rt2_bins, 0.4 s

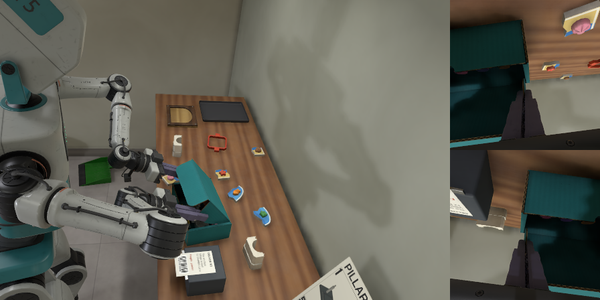R 509 -175 122, 90 -8 -44, 9 100 1, 2. L 526 31 121, 90 -6 -44, 6 100 -1, 2. Base. Camera 164 -867 955, 39 71 -59, 91 -40 13

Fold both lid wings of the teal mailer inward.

0 129 129 128 128 128 128 223 128 128 128 128 128 129 255 128 128 128
